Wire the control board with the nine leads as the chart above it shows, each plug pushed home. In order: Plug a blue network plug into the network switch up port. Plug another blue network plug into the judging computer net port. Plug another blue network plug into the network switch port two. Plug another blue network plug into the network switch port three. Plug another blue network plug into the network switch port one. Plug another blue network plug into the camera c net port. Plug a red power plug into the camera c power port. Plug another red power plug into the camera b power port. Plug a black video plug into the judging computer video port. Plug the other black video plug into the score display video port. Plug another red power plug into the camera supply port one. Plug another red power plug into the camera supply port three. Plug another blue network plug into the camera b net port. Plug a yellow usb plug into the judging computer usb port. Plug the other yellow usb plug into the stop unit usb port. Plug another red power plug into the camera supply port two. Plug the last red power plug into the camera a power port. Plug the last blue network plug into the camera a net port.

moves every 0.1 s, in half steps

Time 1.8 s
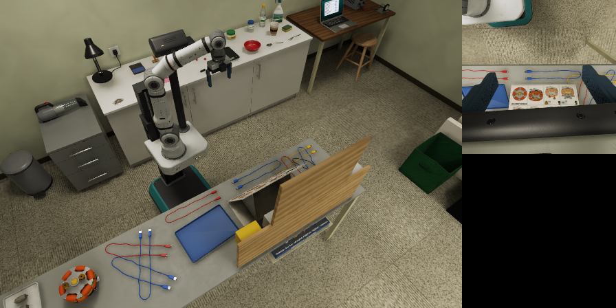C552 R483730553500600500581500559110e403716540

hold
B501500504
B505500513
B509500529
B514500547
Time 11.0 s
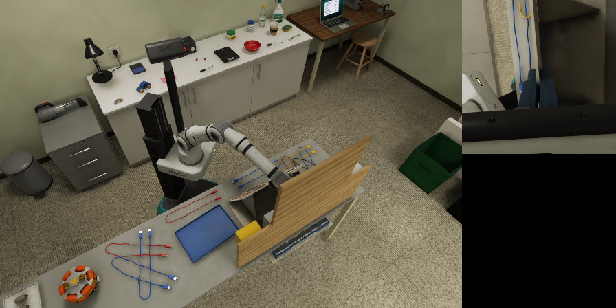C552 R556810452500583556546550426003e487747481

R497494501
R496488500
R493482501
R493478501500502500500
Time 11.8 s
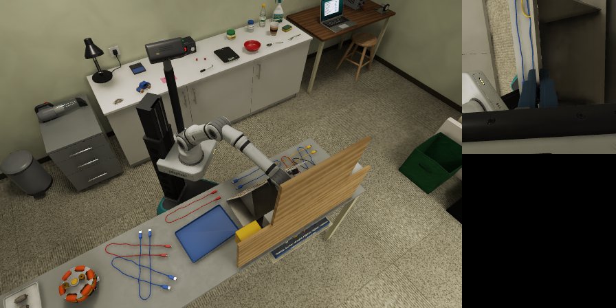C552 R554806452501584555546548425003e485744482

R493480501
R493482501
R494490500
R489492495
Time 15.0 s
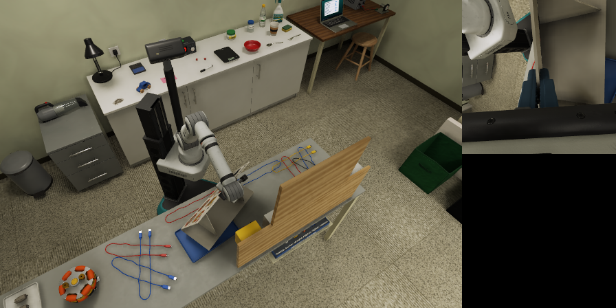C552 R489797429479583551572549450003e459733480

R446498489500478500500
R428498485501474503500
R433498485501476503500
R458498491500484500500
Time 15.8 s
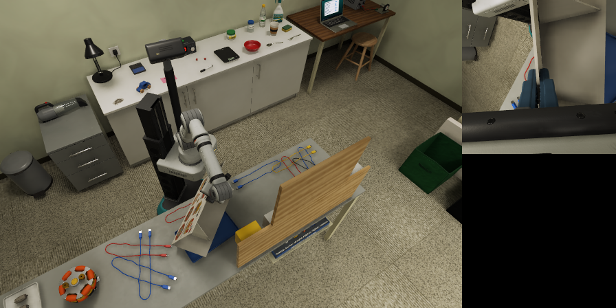C552 R469797423465583542583549473003e454731482

R483498495
R498498499
hold
R498498499
R491498490499492502500
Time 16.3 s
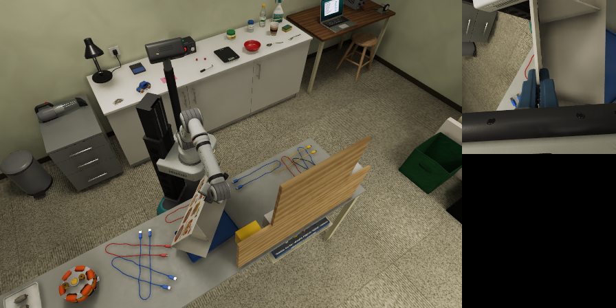C552 R468797423465584542584548474003e453730482

R483498482499484502500
R485498483499484502500
R490500487502488501500
R488500478502484501500
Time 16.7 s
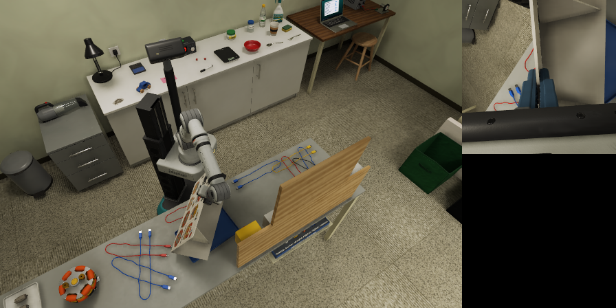C552 R465797420460584538586549482003e453731482

R481500466502474501500
R479500467499474502500
R482500475499480502500
R486500481500486500500
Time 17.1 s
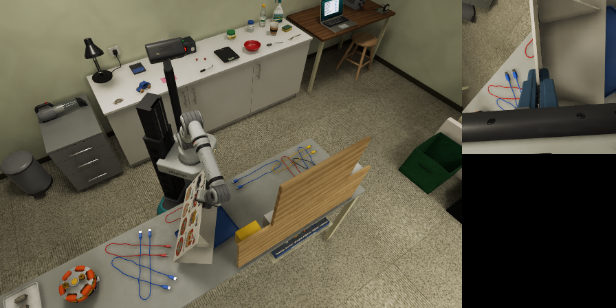C552 R462797414454583531587549496003e454732480

R488500482500488500500
R480500475499480502500
R473498467499472502500
R475500470502476501500
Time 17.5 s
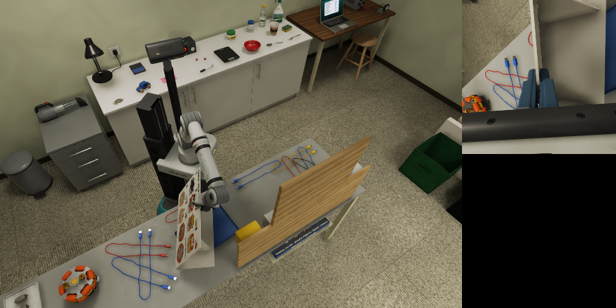C552 R458798408450583524587549509003e453732479

R481500479500484500500
R485500483499488502500
R488498482499486502500
R492500473502480501500
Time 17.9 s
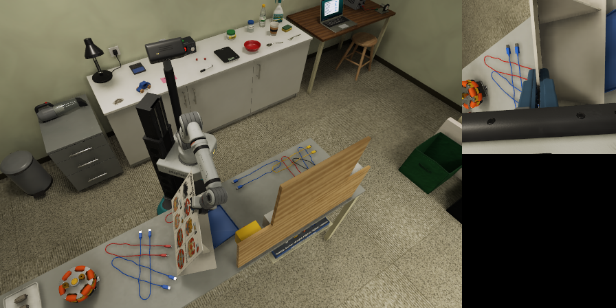C552 R454798404448583519585549519003e453732479

R496502468500478500500
R498500478499486502500
R500498489499494502500
R507500488500494500500
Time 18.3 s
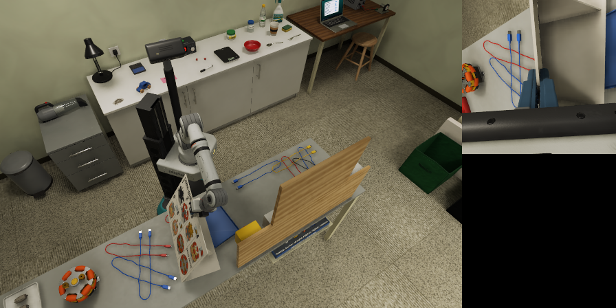C552 R454798400446583513583549528003e453733477

R513502479500488500500
R515502478499488502500
R514502482499490502500
R508500486499492502500
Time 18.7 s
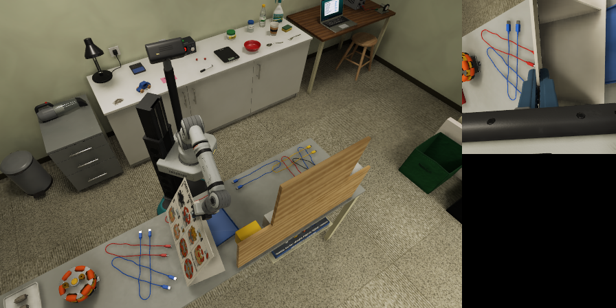C552 R457799396445583509580549534003e455735475

R505500487500492500500
R510502480500490500500
R515504474500486500500
R513502479499488502500
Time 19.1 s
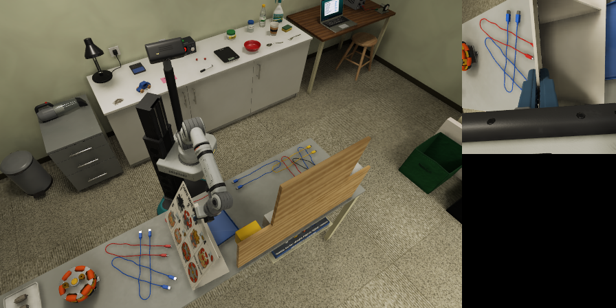C552 R459800391445583505578548540003e456736473

R506500490
R506500492497496501500
R508504486500494500500
R507506488500494500500
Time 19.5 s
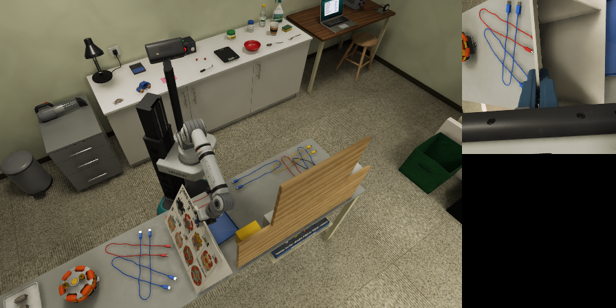C552 R460801389445583502576549544003e457738472

R503504493499496502500
R501504498
R502504501
R501508498500500500500
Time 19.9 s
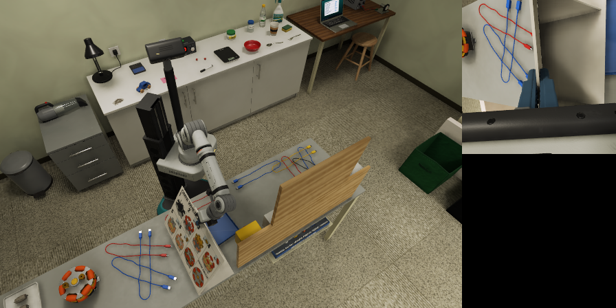C552 R461802388445583501575549545003e458738472

R501510498
R500508500
hold
R500504500
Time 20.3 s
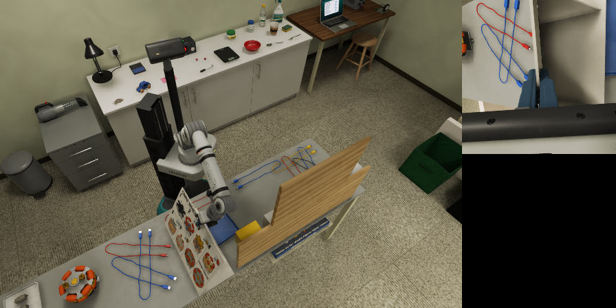C552 R461804388445583501575549545003e458738471

R501510498
R501514498
R501510498
R500506500
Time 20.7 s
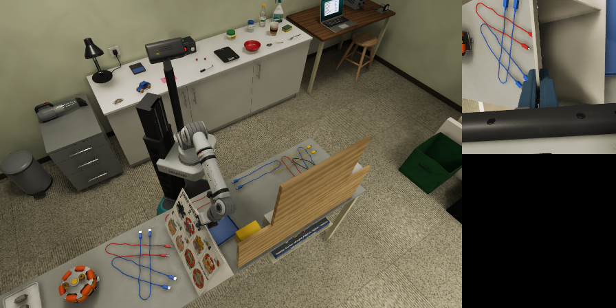C552 R461806387444583501574550545003e458739470

R500506500
hold
hold
hold
R498506499501500498540
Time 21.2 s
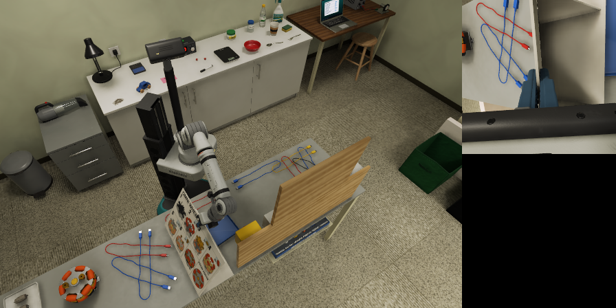C552 R461806388444583501574550545003e458739470

R498506499501500498540
R498506499501500498540
R498502499501500498540
R500498500501500498540
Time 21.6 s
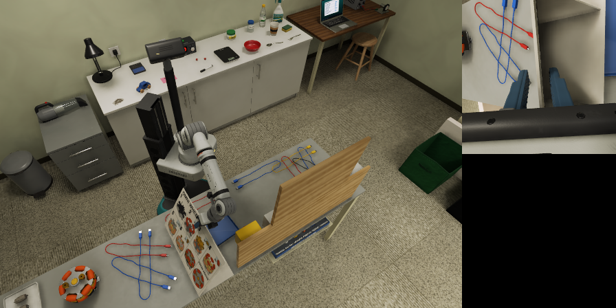C552 R461807387444583502575549545030e458739470

R500498500499500497540
R500500500500500500540
R499500502500500500536
hold
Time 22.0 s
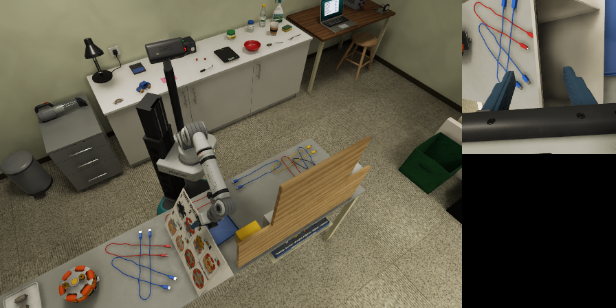C552 R461807387445583501575549545066e458739470

hold
hold
hold
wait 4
R504490502
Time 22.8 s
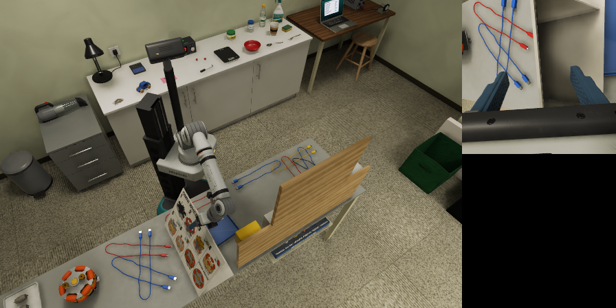C552 R461807387445583501575549545080e458739470

R511476505
R520460510
R523454512
R522452514
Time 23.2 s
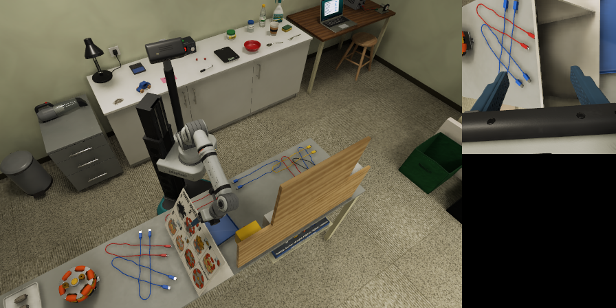C552 R464800389445584501575549545080e459738472

R522452514
R519460512
R510478508
hold
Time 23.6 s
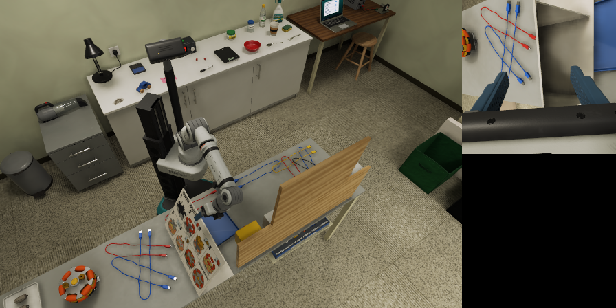C552 R468793391445584501575549545080e460737474

hold
hold
R489472500503498497460
R473450502508494492460
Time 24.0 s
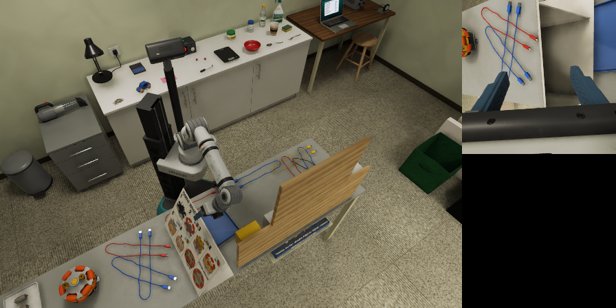C552 R467789391446584502575547546075e459737474

R434460512520486478460
R400494517531478463460
R384516504532470448466
R390524483526466437500
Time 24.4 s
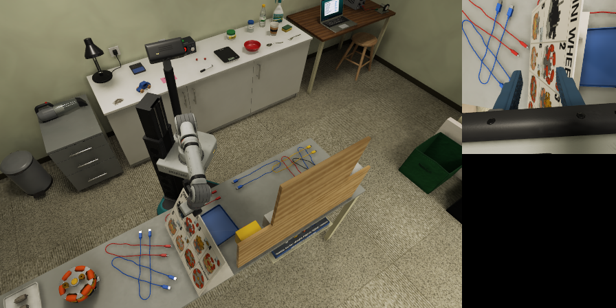C552 R447788393470595512574515566039e447732477

R404520449518464431500
R411514422506464429500
R418518405495464433500
R424530401483464441500
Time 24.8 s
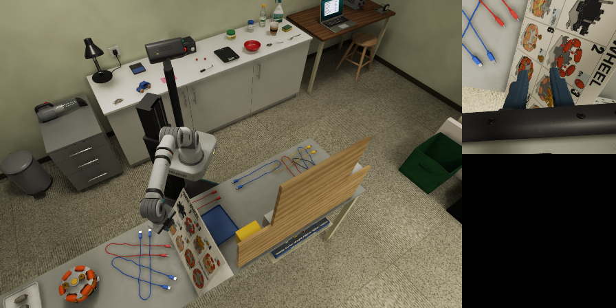C552 R429792378514598513553481583027e430740464

R437550400477468451500
R449570403476474460500
R462590409476480469500
R472604415478484476500
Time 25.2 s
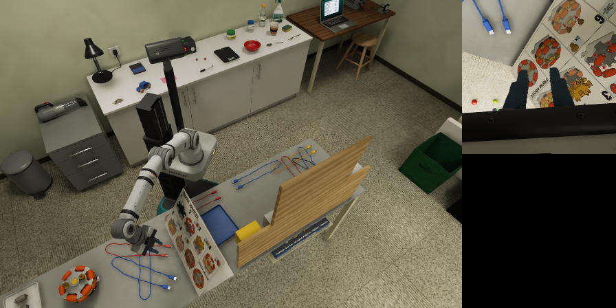C552 R419807358539592502532484593027e417759449

R485612422480490481500
R492620430481492483500
R498624436483494484500
R500624442484496487500
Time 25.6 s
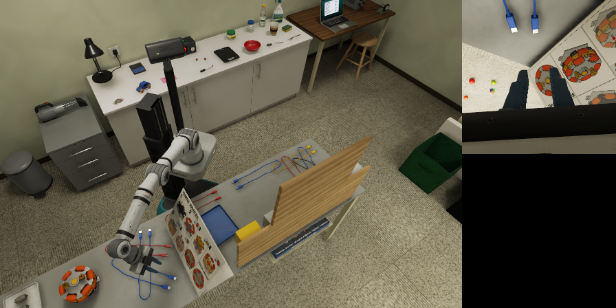C552 R417830345550586494525492596027e411778439

R501618451485498489500
R502608460486500492500
R501586470490500494500
R502564479493500495500
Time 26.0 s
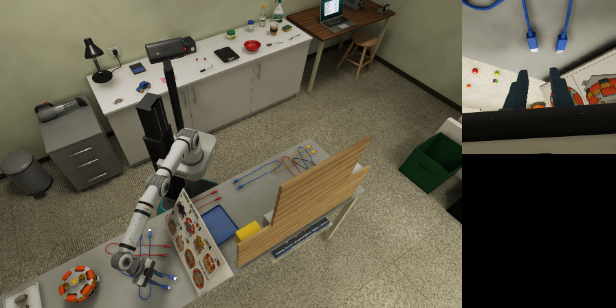C552 R417850337555582487524499597027e408795435

R501534487
hold
hold
R502500501
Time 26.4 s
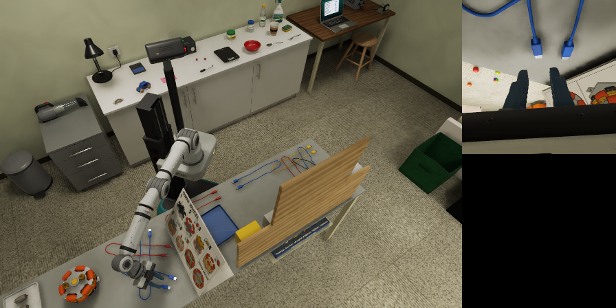C552 R417853336556582486524500597027e408800434

hold
hold
R508530497500506500500
R513558495499510502500
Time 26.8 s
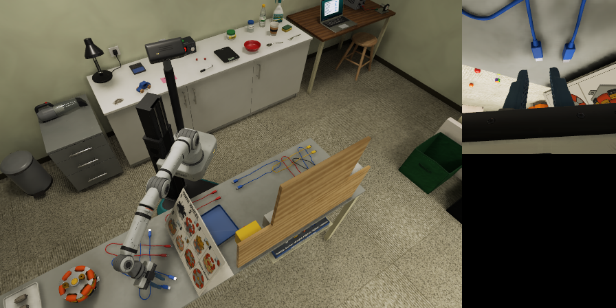C552 R418857336555582485526500596027e408799434

R515568495499510502500
R510552496
R505530498
hold
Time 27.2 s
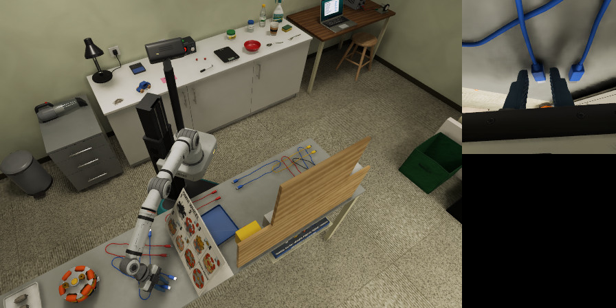C552 R420866335554582483529500596027e409799433

R500500500
hold
hold
R503504499
R507506499
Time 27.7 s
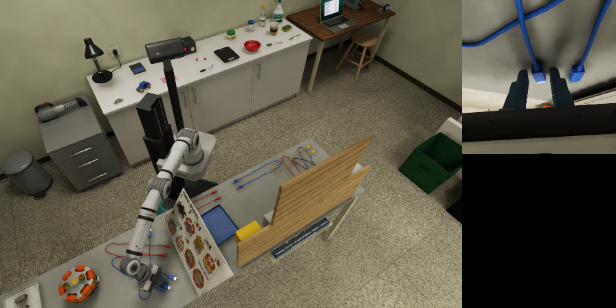C552 R420867335554582483529500596027e410799433

R510508498501500498500
R510506498
R505508498
hold
R504510500500498500473
